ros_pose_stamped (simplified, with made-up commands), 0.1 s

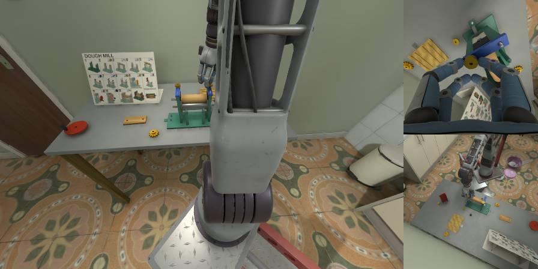R 656 -359 192, 17 4 -98, -22 98 0, 24, tips 18 -19 146, 18 21 147, -18 7 147, -18 -7 147. Base. Head -51 47. Camera 291 128 480, 43 -53 -73, -78 -62 0
pose: {position: {x: 0.6563, y: -0.3591, z: 0.1917}, orientation: {x: -0.109, y: 0.990, z: 0.009, w: 0.088}}
gripper: {position: 0.0237}
thumb: {thumb_x: 0.0180, thumb_y: -0.0189, thumb_z: 0.1462}
index: {index_x: 0.0184, index_y: 0.0208, index_z: 0.1466}
middle: {middle_x: -0.0184, middle_y: 0.0073, middle_z: 0.1468}
ring: {ring_x: -0.0184, ring_y: -0.0070, ring_z: 0.1467}
base: {forward: 0.0000, left: 0.0000, turn_left: 0.000}
head: {pan: -0.898, tilt: 0.817}

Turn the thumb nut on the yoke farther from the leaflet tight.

pose: {position: {x: 0.6563, y: -0.3591, z: 0.1917}, orientation: {x: -0.096, y: 0.991, z: 0.008, w: 0.088}}
gripper: {position: 0.0080}
thumb: {thumb_x: 0.0190, thumb_y: -0.0189, thumb_z: 0.1462}
index: {index_x: 0.0184, index_y: 0.0199, index_z: 0.1456}
middle: {middle_x: -0.0184, middle_y: 0.0064, middle_z: 0.1463}
ring: {ring_x: -0.0184, ring_y: -0.0080, ring_z: 0.1457}
head: {pan: -0.895, tilt: 0.817}
